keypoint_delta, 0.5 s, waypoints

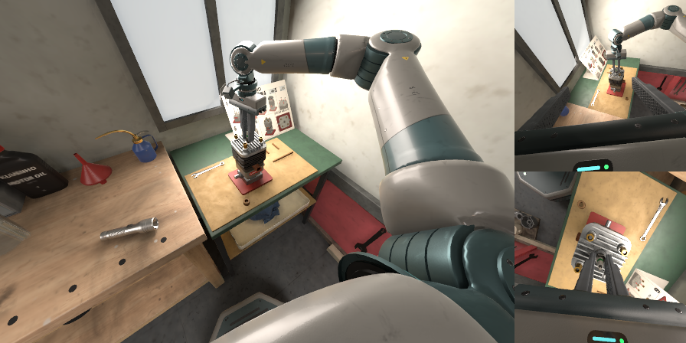R -34 392 549, 0 100 -1, -75 0 66, 19. L -363 -6 230, 45 52 72, 85 1 -53, 128. Base. Head -24 47. Camera 644, 0 73 68, 100 0 0

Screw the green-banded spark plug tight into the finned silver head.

R499501499459499498542499505 L500500500499501500499500500 B500500500
